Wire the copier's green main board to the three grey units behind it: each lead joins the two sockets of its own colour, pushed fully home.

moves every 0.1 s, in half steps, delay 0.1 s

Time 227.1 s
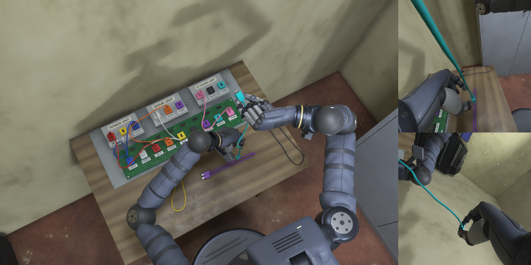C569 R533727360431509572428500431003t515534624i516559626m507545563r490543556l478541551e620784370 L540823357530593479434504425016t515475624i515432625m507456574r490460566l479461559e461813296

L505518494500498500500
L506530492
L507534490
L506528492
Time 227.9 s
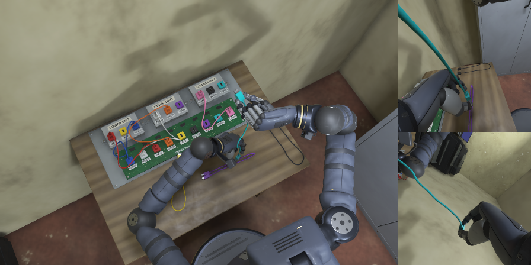C569 R533727361431509572428500431003t515534624i516559626m507545563r490543556l478541551e620784370 L542831355530593479435504424016t515475624i515432625m507456574r490460566l479461559e461819293

Lt500495500i499504500
L500500500t500494500i500505500
Li500505500
Lt500495500i501505500
Lt500495500i500505500
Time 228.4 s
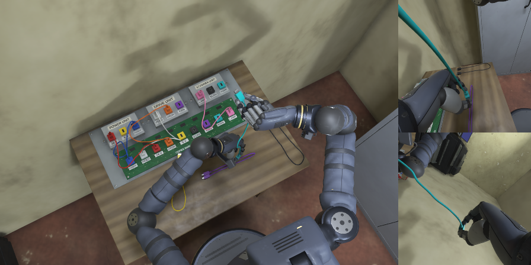C569 R533727361431509572428500431003t515534624i516559626m507545563r490543556l478541551e620784370 L542831355530593479435504424009t515470624i515436625m507456574r490460566l479461559e461819293

Li500505500
Lt501494498i501507498
Lt502480493i503520492m500500498r500500498l500499498
Lt504468485i506530484m500500497r500500497l501500497
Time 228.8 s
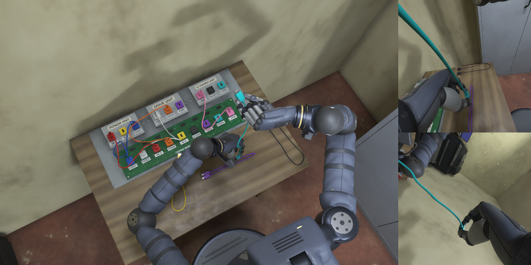C569 R533727361431509572428500431003t515534624i516559626m507545563r490543556l478541551e620784370 L542831355530593479435504424005t515468625i515439626m507456574r490460566l479461559e461819293

Ri507464480 Lt505465483i507532482m500500497l501500497
Lt505464482i507533482m500500497r500500497l501500497
Lm500500497r500500497
Lt504465483m500500497l500500498
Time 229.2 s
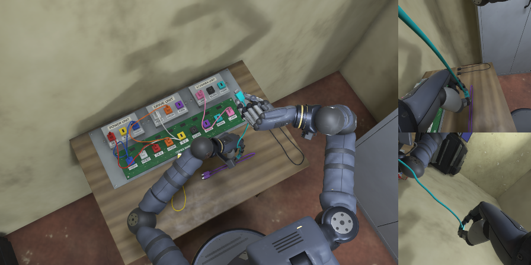C569 R533727361431509572428500431003t515534624i516559626m507545563r490543556l478541551e620784370 L542831355530593479435504424002t515466624i516441625m507456570r490460562l479461556e461819293

Lm500500497r500500497l500500498
hold
Lm500500497r500499497l500499498
R500504504496500500500 L499500502498498499500
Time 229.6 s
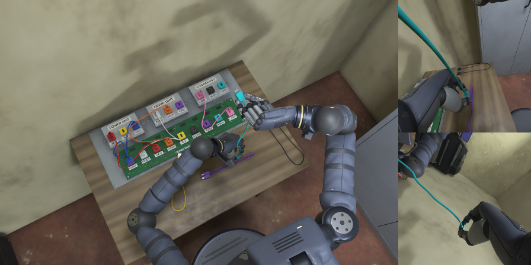C569 R533727361431509572428500431003t515534624i516559626m507545563r490543556l478541551e620784370 L542831355530593479435504424002t515466624i516441625m507456567r490460559l479461554e461819293

R500510511491500500500 L498500504496496500500m500500497
R499518522482498501500 L497502507496492500500r500499499l500499499
R501526531473498501500 L494502513494490499500
R501532538469498501500 L493502515491488500500
